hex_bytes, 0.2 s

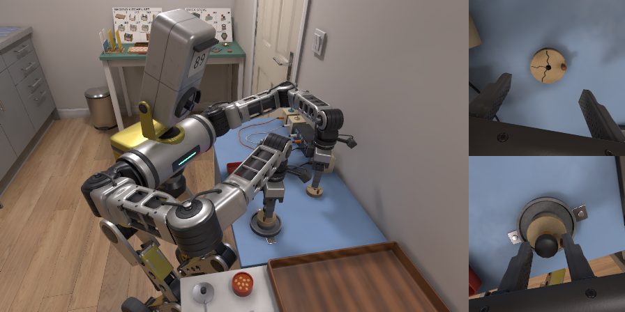R 115 585 567, 0 100 0, 4 0 -100, 38. L 289 586 720, -1 100 0, -24 0 -97, 86. Base. Camera 663, 2 58 81, 100 -3 0

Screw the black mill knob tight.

8008008007FF8037EEA78800800800800800800387800800800
